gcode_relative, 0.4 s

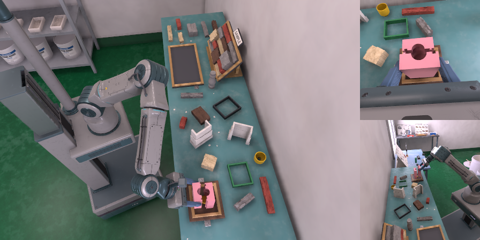R 309 -529 132, 69 -22 -69, -30 -95 0, 67. Base. Camera 192 -749 1019, 18 51 -84, 92 -39 -4

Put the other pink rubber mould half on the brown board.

G91 G1 X11.9 Y-2.2 Z-19.7 A0.0 B0.0 C0.5 S64.4
